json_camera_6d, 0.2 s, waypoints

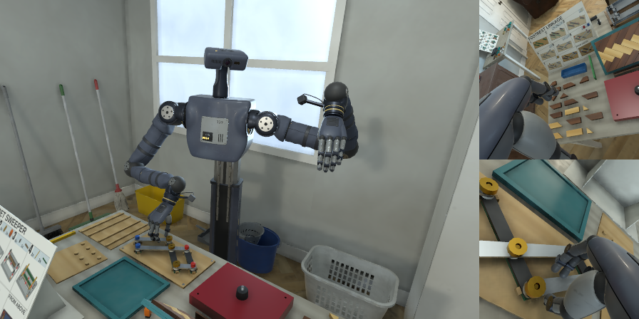R -321 317 1160, -6 95 30, -54 22 -81, 30, tips 15 24 124, 23 70 125, 6 69 125, -10 40 66, -21 39 59. L 249 4 852, -6 95 30, 27 -28 92, 96, tips 15 12 123, 21 -106 124, 4 -106 125, -13 -107 122, -28 -104 102. Base. Camera 718, 6 -95 -30
{"right": {"position": [-0.321, 0.317, 1.160], "rotation": [0.837, 0.211, -0.504, -0.543, 0.221, -0.810], "gripper": 0.030, "thumb": [0.015, 0.024, 0.124], "index": [0.023, 0.070, 0.125], "middle": [0.006, 0.069, 0.125], "ring": [-0.010, 0.040, 0.066], "little": [-0.021, 0.039, 0.059]}, "left": {"position": [0.249, 0.004, 0.852], "rotation": [-0.962, -0.137, 0.236, 0.266, -0.279, 0.923], "gripper": 0.096, "thumb": [0.015, 0.012, 0.123], "index": [0.021, -0.106, 0.124], "middle": [0.004, -0.106, 0.125], "ring": [-0.013, -0.107, 0.122], "little": [-0.028, -0.104, 0.102]}, "base": [0.000, 0.000, 0.000]}

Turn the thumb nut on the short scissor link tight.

{"right": {"position": [-0.300, 0.323, 1.151], "rotation": [0.838, 0.210, -0.504, -0.543, 0.222, -0.810], "gripper": 0.031, "thumb": [0.016, 0.024, 0.124], "index": [0.023, 0.069, 0.125], "middle": [0.006, 0.070, 0.125], "ring": [-0.010, 0.040, 0.065], "little": [-0.022, 0.039, 0.060]}, "left": {"position": [0.249, 0.004, 0.852], "rotation": [-0.962, -0.137, 0.236, 0.266, -0.278, 0.923], "gripper": 0.096, "thumb": [0.015, 0.012, 0.123], "index": [0.021, -0.106, 0.124], "middle": [0.004, -0.106, 0.125], "ring": [-0.013, -0.107, 0.122], "little": [-0.028, -0.104, 0.102]}, "base": [0.000, 0.000, 0.000]}
